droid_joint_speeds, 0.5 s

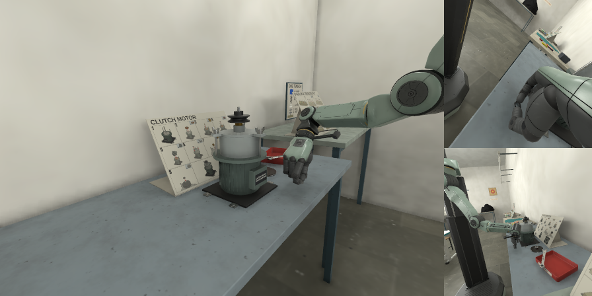R joints -48 24 58 39 -102 -115, 296 418 27, -10 3 -99, -96 28 10, 4, tips 22 38 128, 24 69 130, 8 52 77, -13 50 69. Torso joints 705. Base. Camera -434 366 337, 88 42 -24, 42 -91 -4

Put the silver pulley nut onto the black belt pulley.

[-0.03, 0.08, 0.52, 0.17, -0.28, 0.62, 1.00, 0.000, 0.000, 0.000, 0.000, 0.000, 0.000, 0.000, 0.004, -0.001, 0.000, 0.004, -0.003, 0.000, 0.000, 0.000, 0.000]
